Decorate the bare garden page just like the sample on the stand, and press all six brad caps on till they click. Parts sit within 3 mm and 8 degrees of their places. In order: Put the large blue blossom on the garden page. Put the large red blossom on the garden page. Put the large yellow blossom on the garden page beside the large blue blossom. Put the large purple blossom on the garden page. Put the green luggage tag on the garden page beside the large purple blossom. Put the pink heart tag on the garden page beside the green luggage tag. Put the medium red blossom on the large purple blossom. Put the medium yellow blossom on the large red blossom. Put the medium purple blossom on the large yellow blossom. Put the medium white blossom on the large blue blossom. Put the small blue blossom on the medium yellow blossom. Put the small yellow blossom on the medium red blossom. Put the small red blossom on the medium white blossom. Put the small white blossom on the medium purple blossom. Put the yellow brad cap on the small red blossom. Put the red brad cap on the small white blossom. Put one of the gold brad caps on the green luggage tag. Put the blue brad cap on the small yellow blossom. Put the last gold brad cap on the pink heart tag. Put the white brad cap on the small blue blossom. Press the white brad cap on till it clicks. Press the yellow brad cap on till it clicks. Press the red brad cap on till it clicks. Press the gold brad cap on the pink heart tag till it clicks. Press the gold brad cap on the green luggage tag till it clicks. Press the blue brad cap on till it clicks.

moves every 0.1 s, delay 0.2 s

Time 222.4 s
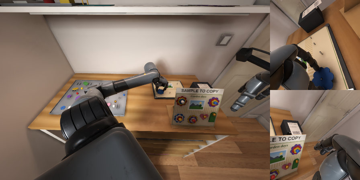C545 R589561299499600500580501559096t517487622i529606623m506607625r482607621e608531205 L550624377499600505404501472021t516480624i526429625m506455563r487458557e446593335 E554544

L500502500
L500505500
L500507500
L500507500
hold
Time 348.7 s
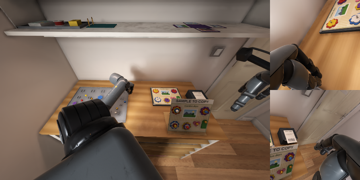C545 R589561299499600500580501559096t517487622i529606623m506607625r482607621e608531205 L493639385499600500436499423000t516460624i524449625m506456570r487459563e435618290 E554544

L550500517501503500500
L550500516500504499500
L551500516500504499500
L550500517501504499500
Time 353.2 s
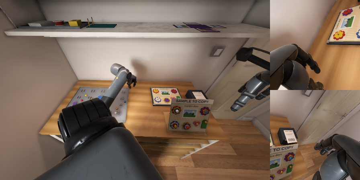C545 R589561299499600500580501559096t517487622i529606623m506607625r482607621e608531205 L492625388501600500436501423009t517472624i525435625m506456575r487460567e441617300 E554544

L450505481499496500500e487499466
L450505481499496500500
L450506481499496501500
L451506481500496501500
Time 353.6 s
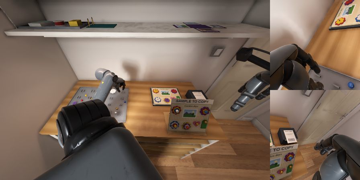C545 R589561299499600500580501559096t517487622i529606623m506607625r482607621e608531205 L470627380501600501440501420009t517472624i525435625m506456575r487460567e433617285 E554544

L451505481500496500500
L450505481500496500500
L450505480499496501500
L450505480499496501500
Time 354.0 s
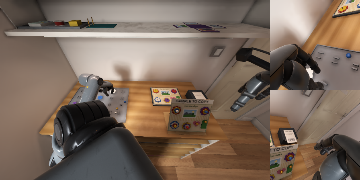C545 R589561299499600500580501559096t517487622i529606623m506607625r482607621e608531205 L448630372500600501445501417009t517472624i525435625m506456575r487460567e428615271 E554544

L451505481500496500500e497494481
L451505481500496500500
L451505481500496500500
L450505481500496500500
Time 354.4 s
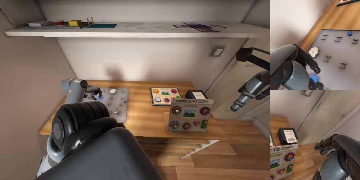C545 R589561299499600500580501559096t517487622i529606623m506607625r482607621e608531205 L426632364500600500450500414009t517472624i525435625m506456575r487460567e426611261 E554544

L451505481500496500500
L451505481500496500500
L451505480500497501500
L451505480500497501500
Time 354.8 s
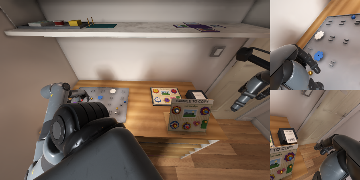C545 R589561299499600500580501559096t517487622i529606623m506607625r482607621e608531205 L405634356501600501455501411009t517472624i525435625m506456575r487460567e423607255 E554544

L451506481500496500500
L453510482500496500500e493494503
L457514483500496501500
L470519488499497501500
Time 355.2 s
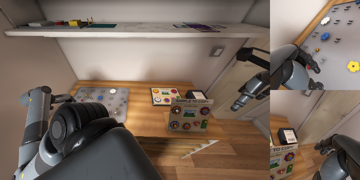C545 R589561299499600500580501559096t517487622i529606623m506607625r482607621e608531205 L383637348501600501460501408009t517472624i525435625m506456575r487460567e419603253 E554544

L482521492499498500500
L493513497
hold
L501500500500500501500
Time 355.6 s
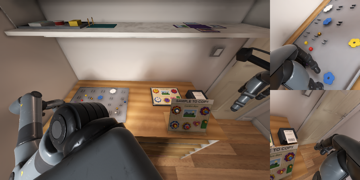C545 R589561299499600500580501559096t517487622i529606623m506607625r482607621e609531205 L371645343501600500463500407009t517472624i525435625m506456575r487460567e417602255 E554544

hold
L501501500
L504506502
L507511503
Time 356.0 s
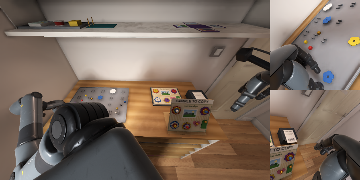C545 R589561299499600500580501559096t517487622i529606623m506607625r482607621e608531205 L371646343500600500463500407009t517472624i525435625m506456575r487460567e418602255 E554544

L507512502
L505511501
L502510500
L501507499
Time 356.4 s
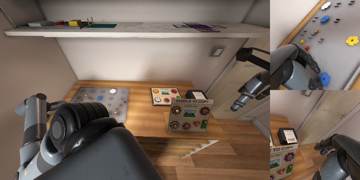C545 R589561299499600500580501559096t517487622i529606623m506607625r482607621e608531205 L374650344500600500463500407009t517472624i525435625m506456575r487460567e419604254 E554544

L500503499
hold
hold
L500502500t500494500i499506500
hold
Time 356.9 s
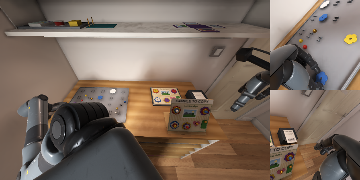C545 R589561299499600500580501559096t517487622i529606623m506607625r482607621e608531205 L374652344500600500463500407009t517471624i525435625m506456575r487460567e420604255 E554544

Lt500493499i499507499
L500502499t500493499i499509499
hold
Lt501499499i500502499
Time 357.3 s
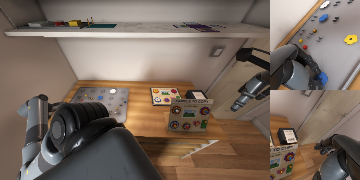C545 R589561299499600500580501559096t517487622i529606623m506607625r482607621e608531205 L374652344500600500463500407002t516466624i525440625m506456575r487460567e420604255 E554544

Lt501495498i499505497m500500499r500500499
Lt501491497i499509496m500500497r500500497
L499499499
L499497499m500500497r500500497
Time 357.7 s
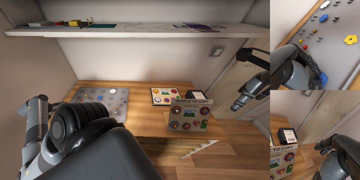C545 R589561299499600500580501559096t517487622i529606623m506607625r482607621e608531205 L374652344500600500463500407001t516466624i525441625m506456574r487460566e420604255 E554544

L500497500t502491498m500500497r500500497
Lm500500497r500500497
L500499500
Lm500500497r500500497
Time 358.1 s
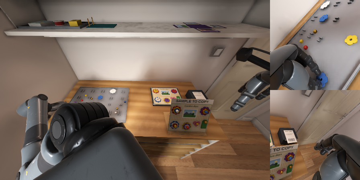C545 R589561299499600500580501559096t517487622i529606623m506607625r482607621e609531205 L374651344500600500463500407001t515466624i525442625m506456570r487460562e420604254 E554544

hold
hold
L503488501m500500497r500499498
L508477503500501500500
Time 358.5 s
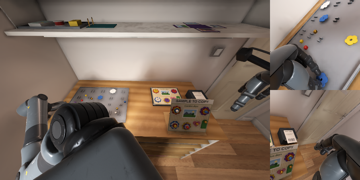C545 R589561299499600500580501559096t517487622i529606623m506607625r482607621e608531205 L374651344500600500463500407001t515466624i525442625m506456567r487460559e420604254 E554544

L521475507500502500500
L534478512500502500500m500499498r500499499
L543486516500503500500
L547495517500504499500
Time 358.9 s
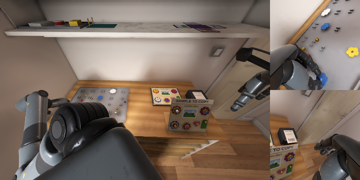C545 R589561299499600500580501559096t517487622i529606623m506607625r482607621e609531205 L381642346500600500461500408001t515466624i525442625m506456564r487459557e420603253 E554544

L549499518500503499500e513513503
L549500518500503500500
L548500518500504500500
L549500518500504499500
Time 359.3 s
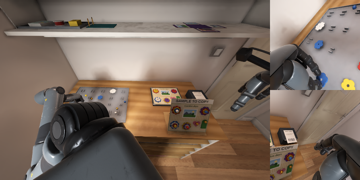C545 R589561299499600500580501559096t517487622i529606623m506607625r482607621e608531205 L401639353500600500457500410001t515466624i525442625m506455563r487458557e424607252 E554544

L549500518500503499500
L550501518500503500500
L549500517500504500500
L549500517500504500500e511512516
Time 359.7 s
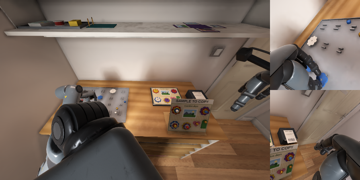C545 R589561299499600500580501559096t517487622i529606623m506607625r482607621e608531205 L423639361500600500453500412001t515466624i525442625m506455563r487458557e428611255 E554544

L549500518500503500500e510511518
L548500518500503500500e496501516
L549499518501504499500e484492517
L549500517501504499500e491497521
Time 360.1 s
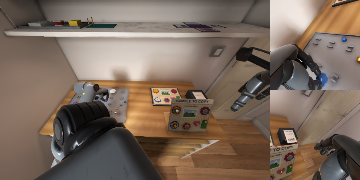C545 R589561299499600500580501559096t517487622i529606623m506607625r482607621e608531205 L445639368500600500448500414001t515466624i525442625m506455563r487458557e432616262 E554544

L549501517500503500500
L550501517500503500500
L549500517500503500500
L549500517500503500500
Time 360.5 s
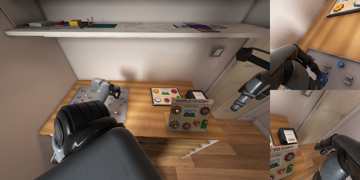C545 R589561299499600500580501559096t517487622i529606623m506607625r482607621e609531205 L467639376500600500444500417001t515466624i525442625m506455563r487458557e430616272 E554544

L549500517500504500500
L549500517500504499500
L550500517501503499500
L551500517501503500500
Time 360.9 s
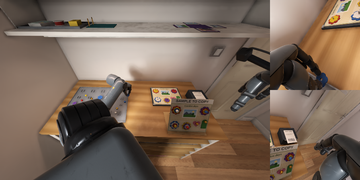C545 R589561299499600500580501559096t517487622i529606623m506607625r482607621e608531205 L488639383499600499440499420001t515466624i525442625m506455563r487458557e436619286 E554544

L550500517500504500500
L550500517500504499500
L549500516501503499500
L549499516501503500500
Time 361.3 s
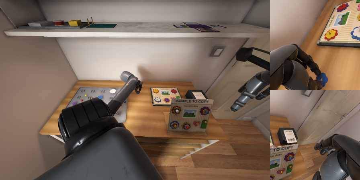C545 R589561299499600500580501559096t517487622i529606623m506607625r482607621e608531205 L510639391500600499436499423001t515466624i525442625m506455563r487458557e447620300 E554544

L549500516500503500500
L549500516500504499500
L547502515501504499500
L544504514501503499500
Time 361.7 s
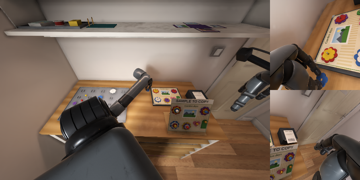C545 R589561299499600500580501559096t517487622i529606623m506607625r482607621e608531205 L531639398499600499432499426001t515466624i525442625m506455563r487458557e461619312 E554544

L533507510500502500500
L522510506
L511507503501501499500
hold
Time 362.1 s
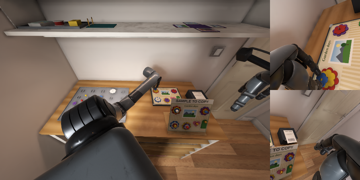C545 R589561299499600500580501559096t517487622i529606623m506607625r482607621e608531205 L548641404499600499429499429001t515466624i525442625m506455563r487458557e474614320 E554544

L499500499
hold
hold
hold
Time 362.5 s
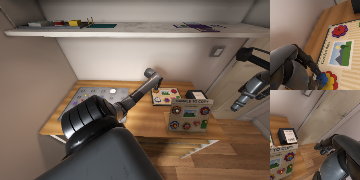C545 R589561299499600500580501559096t517487622i529606623m506607625r482607621e609531205 L550643404500600500429500430001t515466624i525442625m506455563r487458557e476614321 E554544

L499502500500496500500
L499503499500493500500
L499503499
L500503500
L500504500
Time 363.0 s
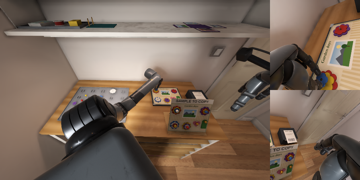C545 R589561299499600500580501559096t517487622i529606623m506607625r482607621e608531205 L549643404500600500433500426001t515466624i525442625m506455563r487458557e476615320 E554544

L500504500
hold
hold
hold
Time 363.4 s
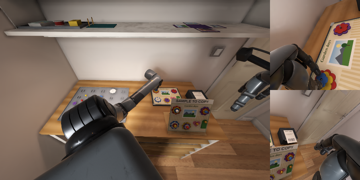C545 R589561299499600500580501559096t517487622i529606623m506607625r482607621e608531205 L549645404500600500433500425001t515466624i524442625m506455563r487458557e476615319 E554544

L500503499
L500506499
hold
L500501500
hold
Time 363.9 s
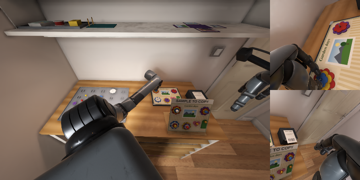C545 R589561299499600500580501559096t517487622i529606623m506607625r482607621e608531205 L549646404500600500433500425001t515466624i524442625m506455563r487458557e476615319 E554544

hold
Lt502492498i499507498m500500501
Lt502497499i500502499m500501505r500501504
Lt502502500i500497500m500501507r500502508
Lt501503500i500495500m500502509r500501507
Lt501504500m500500507r500500506
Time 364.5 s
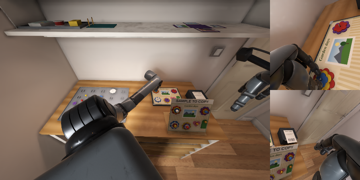C545 R589561299499600500580501559096t517487622i529606623m506607625r482607621e608531205 L549647404500600500433500425001t516467624i525442625m506456566r487459559e476616319 E554544

Li501496501m500500505r500500503
Lt501503500i500498500
Li500500499
L500498500i500501500
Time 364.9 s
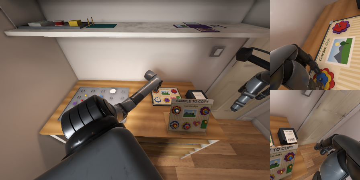C545 R589561299499600500580501559096t517487622i529606623m506607625r482607621e608531205 L549647404500600500433500425006t517470624i525437625m506456574r487460566e476616319 E554544

L500495500
L495493498
L486491495t499499500
L474492490
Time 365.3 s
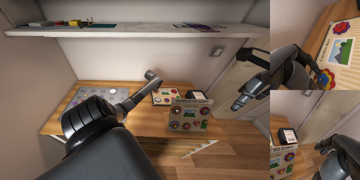C545 R589561299499600500580501559096t517487622i529606623m506607625r482607621e608531205 L549645404500600500433500426008t517471624i525437625m506456575r487460566e476615319 E554544

L462495485e474509483
L455497482
L452499481
L451500481499501500500
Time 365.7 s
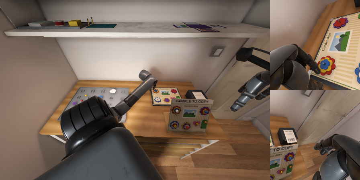C545 R589561299499600500580501559096t517487622i529606623m506607625r482607621e608531205 L536643399500600501433501426007t517470624i525438625m506456575r487460566e468618314 E554544

L450500480
L451500480500501501500
L451500480500501501500
L451499481
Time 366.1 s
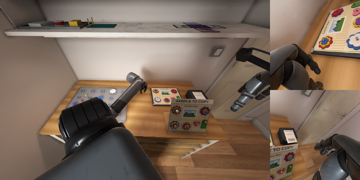C545 R589561299499600500580501559096t517487622i529606623m506607625r482607621e608531205 L515643390500600500432501426006t517470624i525438625m506456575r487460566e452621303 E554544

L450500480499501500500
L451500480
L451500480e477493468
L452500480500501500500e480492468
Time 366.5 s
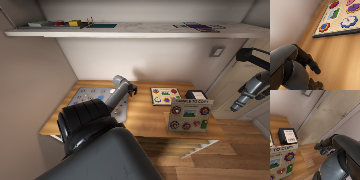C545 R589561299499600500580501559096t517487622i529606623m506607625r482607621e608531205 L494643381500600501431500428006t517470624i525438625m506456575r487460566e438619290 E554544

L452500480e480489468
L451499480e481486469
L451499480499501501500e484485470
L451500480e486485472
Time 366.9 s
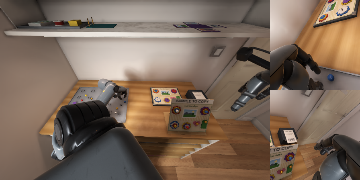C545 R589561299499600500580501559096t517487622i529606623m506607625r482607621e608531205 L473643373500600501430501428006t517470624i525438625m506456575r487460566e428615275 E554544

L452500480500501500500
L452500480
L452499480500501500500
L451499479
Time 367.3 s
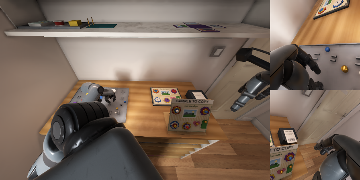C545 R589561299499600500580501559096t517487622i529606623m506607625r482607621e608531205 L452643364500600501429501430006t517470624i525438625m506456575r487460566e422609262 E554544

L451500480
L452500480499501500500
L452500480e496489488
L453500480500501500500
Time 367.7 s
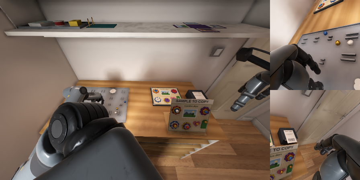C545 R589561299499600500580501559096t517487622i529606623m506607625r482607621e608531205 L430643355500600500428501430006t517470624i525438625m506456575r487460566e418602252 E554544

L454501480
L459503482
L469507487
L480507492
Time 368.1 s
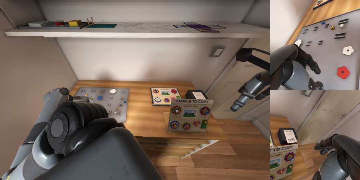C545 R589561299499600500580501559096t517487622i529606623m506607625r482607621e608531205 L410643347501600500427501431006t517470624i525438625m506456575r487460566e416597247 E554544

hold
L499500499
hold
hold
